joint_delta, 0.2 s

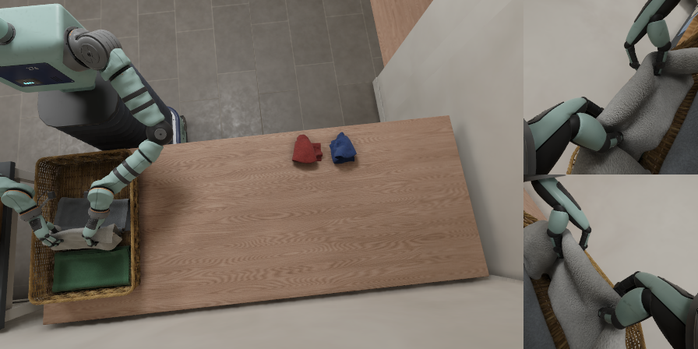R joints 51 37 -56 92 18 -51 75, 606 -68 116, 44 16 -88, 83 30 47, 4, tips 14 31 104, 18 48 105, 4 49 104. L joints 49 34 -52 87 21 -43 63, 615 64 106, 43 -19 -88, -81 36 -47, 4, tips 15 -33 103, 17 -49 105, 3 -50 104. Torso joints 284. Base. Camera 649 696 1186, -20 1 -98, 9 100 -1

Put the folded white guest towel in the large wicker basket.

R534508498495558485483496t500512495i499491497m499497499 L540513482495553483499496t499488495i500509497m501503499 B500500500
